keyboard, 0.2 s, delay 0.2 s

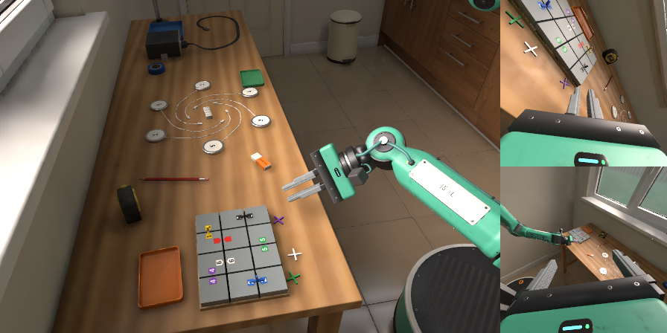R 323 140 979, -55 43 -72, -83 -30 46, 110. L 60 551 554, -88 48 -4, -41 -69 60, 14. Camera 612, -3 65 76, 100 5 0

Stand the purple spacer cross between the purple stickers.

L> d7 f6 w3 k13 q3 l8
